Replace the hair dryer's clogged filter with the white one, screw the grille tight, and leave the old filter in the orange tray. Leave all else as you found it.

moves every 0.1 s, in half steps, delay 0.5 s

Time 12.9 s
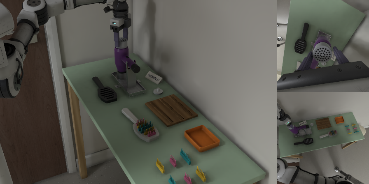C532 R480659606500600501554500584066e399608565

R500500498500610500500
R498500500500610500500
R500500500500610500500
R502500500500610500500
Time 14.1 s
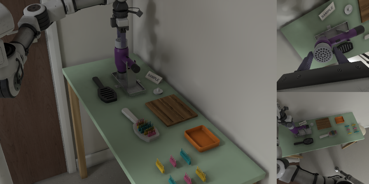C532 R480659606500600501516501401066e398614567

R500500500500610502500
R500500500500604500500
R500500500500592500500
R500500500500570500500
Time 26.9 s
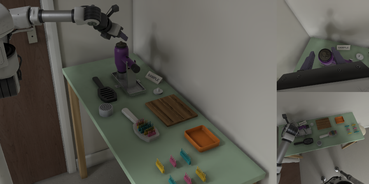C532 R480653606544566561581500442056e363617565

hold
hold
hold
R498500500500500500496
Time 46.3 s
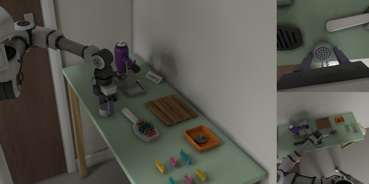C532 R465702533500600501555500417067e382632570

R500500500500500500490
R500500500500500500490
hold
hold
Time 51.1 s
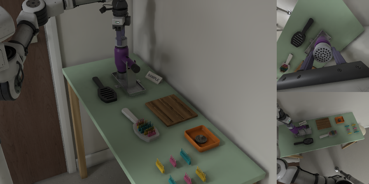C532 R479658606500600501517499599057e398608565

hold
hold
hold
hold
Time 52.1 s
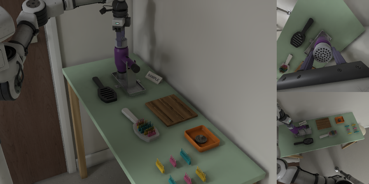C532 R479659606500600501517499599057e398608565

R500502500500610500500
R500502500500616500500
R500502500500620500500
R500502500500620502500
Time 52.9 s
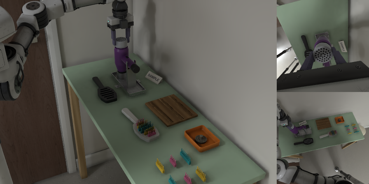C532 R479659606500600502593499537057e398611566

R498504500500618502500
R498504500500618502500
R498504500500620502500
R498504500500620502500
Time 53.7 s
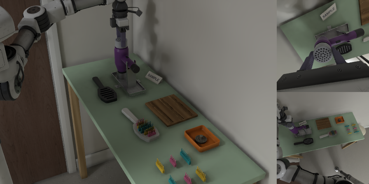C532 R480659606501600501522501402057e398616567

R500504502502618500500
R498504502502618500500
R498504502502616500500
R500504502500604500500
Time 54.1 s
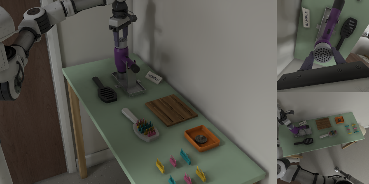C532 R479659606501600501439501420057e398618568

R500504502500588500500
R500502500502566500500
R500502500502544500510
R500502502500522500500
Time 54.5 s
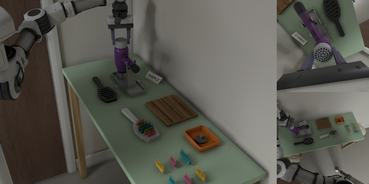C532 R479659606500600501400500495057e398619568

R500502502500508500500
hold
R500500500500494500500
R500498500500466500500
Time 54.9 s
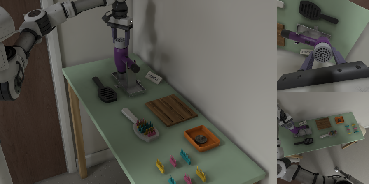C532 R479660606500600501417500556057e398620568

R502500500500434500500
R502500498500408500500
R500500498500394500500
R500500500500390500500
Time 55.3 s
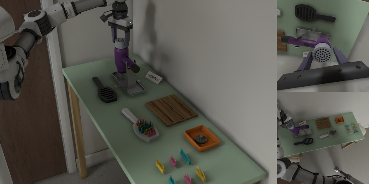C532 R479660606500600501424499565067e398620568

R500500500500388500500
R500500500500388500500
R500500500500386500500e500500500
R500498500500386500500
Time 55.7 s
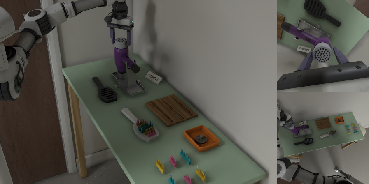C532 R479660606500600501404500527067e398620568

R500500500500388500500
R500500500500388500500
R500500500500388500500
R502500500500388500500
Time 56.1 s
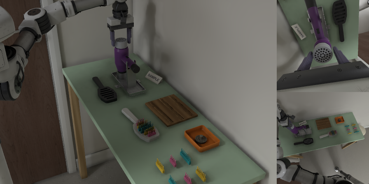C532 R479660606500600501414500449067e398618568

R502500500500386500500
R500500500502386500500
R500500500502388500500
R500500500500388498500
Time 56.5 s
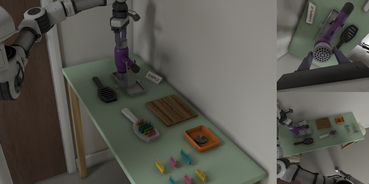C532 R479660606500600501479501402067e398617567

R500500500500388498500
R498500502500388500500
R500500500500388500500
R500500500500396500500
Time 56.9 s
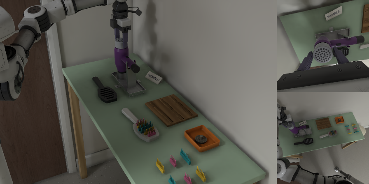C532 R479660606500600501558501419067e398615567

R500500500500408500500
R500500500500430500500
R500500500500452500460
R500500500500476500460
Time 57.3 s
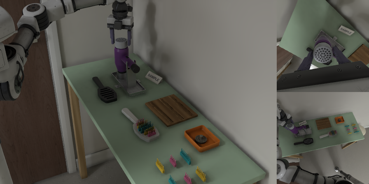C532 R479660606500600501599500487067e398613566

R500500500500492500460
hold
R500500500500500500460
R500500500500500500490
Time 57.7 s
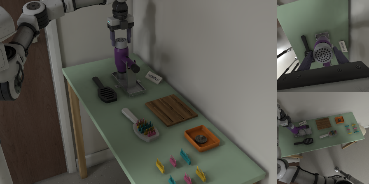C532 R479660606500600501586499551067e398611566

R500500500500500500490
R500500500500500500490
hold
hold
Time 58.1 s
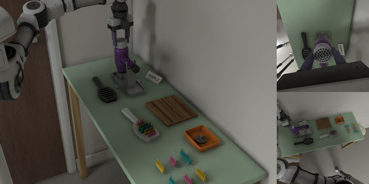C532 R479660606500600501580499560056e398610566

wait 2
R500500500500524500500
R500500500500548500500
R500500500500572500500
R500500500500590500500
R500500500500602500500
R500500500500610500500
R500500500500612500500
R500500500500614500500
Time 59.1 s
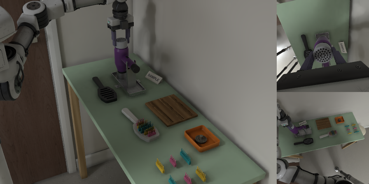C532 R479660606500600501589500546056e398611566

R500500498500614502500
R500500498500614502500
R500500498500614500500
R500500500500614500500
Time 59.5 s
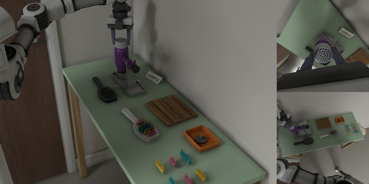C532 R479660606500600501597500476056e398613566

R500500500500614502500
R500500500500614502500
R498500498500614500500
R498502498500612500500
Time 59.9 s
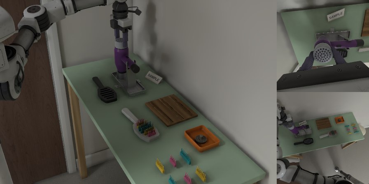C532 R480660606500600501548501412056e398615567

R498500500502612500500
R500502500502612502500
R500502500500606502500
R500500500500594500500
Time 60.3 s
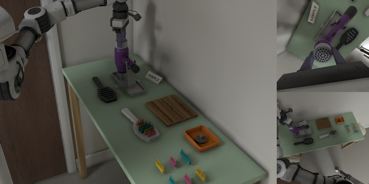C532 R480660606500600501467501406056e399617567

R498500500502578500500
R498500500502566500500
R500500500500554500500
R500500500500544500500
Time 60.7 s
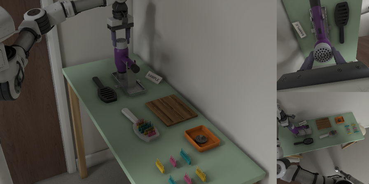C532 R479660606500600501409501459056e398619568

R500500500502534500500
R498500500502526500500
R498500500500518500500
R498500500500514500500
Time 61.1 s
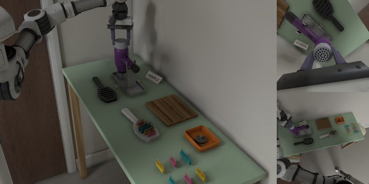C532 R479660606500600501402500518056e398620568

hold
R500500500500500500500
hold
hold
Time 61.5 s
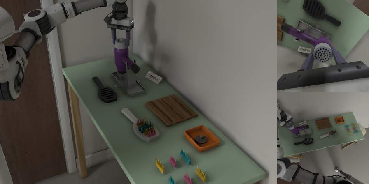C532 R479660606500600501409500542056e398620568

hold
hold
R498500500500500500518
hold
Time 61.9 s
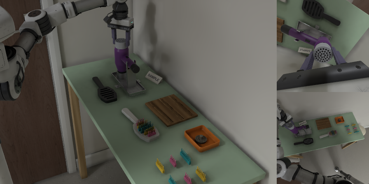C532 R479660606500600501410500543056e399620568

hold
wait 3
R502480500
R500458500502496498500
R496444496507472493500
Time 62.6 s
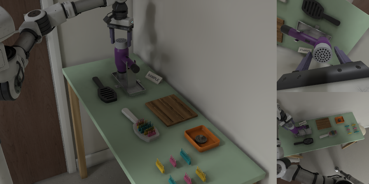C532 R479660606500600501410500543074e398620568

R493444491511448487500
R491450487516432482500
R488456485517426476500
R484466478517426470500
R481474474518428464500
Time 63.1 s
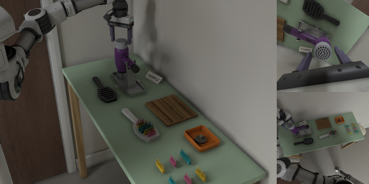C532 R479656606500600501409500542074e399618567

R479480472519430458500
R479480472515432453500e415502486
R477478469512434449500e421510485
R479480470510438447500e427512484
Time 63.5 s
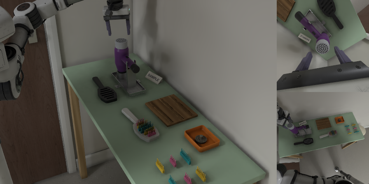C532 R478646603510598514401511499074e388612567

R481482472508448449500e437514485
R483482476505456454500e451516488
R488488483502468464500
R493492489501480476500
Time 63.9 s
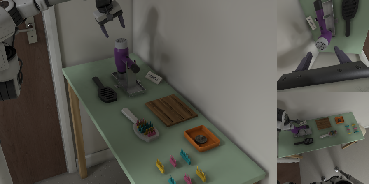C532 R473641598526589537421541455074e370610564

R496496496
hold
R500500500500500500500
hold
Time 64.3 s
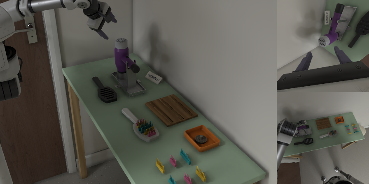C532 R469637592539574555463567435074e357613561

hold
hold
hold
hold
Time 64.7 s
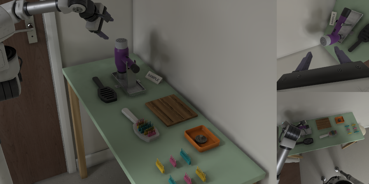C532 R468635590542570558477570433074e354614560

hold
hold
hold
hold
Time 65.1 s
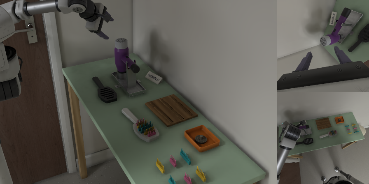C532 R468635590542569558477570433074e354614560

hold
hold
hold
hold
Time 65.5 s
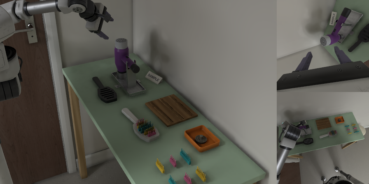C532 R468635590542569558477570433074e354614560

done
